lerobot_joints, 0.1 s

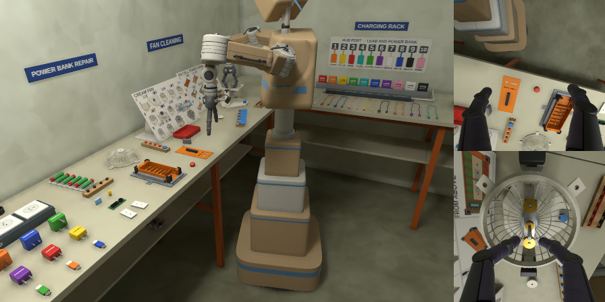R joints 96 56 -120 51 -73 18 -84, 394 -589 982, 0 0 -100, -99 17 0, 31, tips 0 -24 146, 0 24 147. L joints 114 43 -115 128 -72 8 82, 315 276 1049, 1 0 -100, 0 100 0, 126, tips 0 75 146, 0 -74 147. Torso joints 615. Base. Camera -13 1544 1587, 18 -87 -46, -98 -19 -4
{"right_j1.pos": 96.5, "right_j2.pos": 56.0, "right_j3.pos": -119.6, "right_j4.pos": 50.6, "right_j5.pos": -72.6, "right_j6.pos": 17.7, "right_j7.pos": -83.8, "right_grip.pos": 25, "right_thumb_x.pos": 0.0, "right_thumb_y.pos": -23.8, "right_thumb_z.pos": 145.9, "right_index_x.pos": 0.0, "right_index_y.pos": 23.9, "right_index_z.pos": 146.8, "left_j1.pos": 114.0, "left_j2.pos": 42.9, "left_j3.pos": -115.4, "left_j4.pos": 127.7, "left_j5.pos": -72.4, "left_j6.pos": 7.8, "left_j7.pos": 82.2, "left_grip.pos": 100, "left_thumb_x.pos": 0.0, "left_thumb_y.pos": 74.6, "left_thumb_z.pos": 146.0, "left_index_x.pos": 0.0, "left_index_y.pos": -74.0, "left_index_z.pos": 146.6, "t1.pos": 614.8, "forward.pos": 0.0, "left.pos": 0.0, "turn_left.pos": 0.0}

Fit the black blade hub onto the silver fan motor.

{"right_j1.pos": 96.8, "right_j2.pos": 55.8, "right_j3.pos": -119.9, "right_j4.pos": 50.3, "right_j5.pos": -72.9, "right_j6.pos": 18.1, "right_j7.pos": -84.5, "right_grip.pos": 24, "right_thumb_x.pos": 0.0, "right_thumb_y.pos": -24.3, "right_thumb_z.pos": 146.5, "right_index_x.pos": 0.0, "right_index_y.pos": 23.8, "right_index_z.pos": 147.0, "left_j1.pos": 113.9, "left_j2.pos": 42.9, "left_j3.pos": -115.4, "left_j4.pos": 127.6, "left_j5.pos": -72.3, "left_j6.pos": 7.8, "left_j7.pos": 82.1, "left_grip.pos": 100, "left_thumb_x.pos": 0.0, "left_thumb_y.pos": 74.6, "left_thumb_z.pos": 146.0, "left_index_x.pos": 0.0, "left_index_y.pos": -74.0, "left_index_z.pos": 146.6, "t1.pos": 614.8, "forward.pos": 0.0, "left.pos": 0.0, "turn_left.pos": 0.0}
